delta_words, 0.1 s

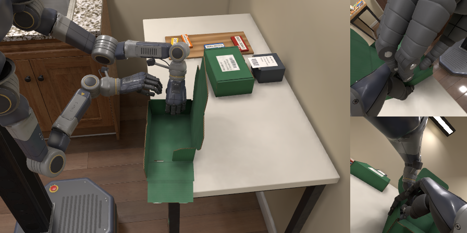R -75 845 985, 73 68 10, 67 -74 9, 24, tips 15 27 124, 21 66 126, 4 66 125, -13 67 122, -28 69 109. L -21 936 982, -10 97 24, 2 -23 97, 5, tips 16 -36 123, 21 -56 122, 4 -57 123, -12 -58 120, -27 -60 109. Base. Camera 973, 0 71 71, 100 0 0

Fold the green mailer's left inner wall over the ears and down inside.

R right 1 open 1t500500500i500500500m500499500r500500500l500500500 L left 1 down 9 near 1 tipaway 0 close 5t502472487i499509497m500505499r500500500l500500500 B500500500
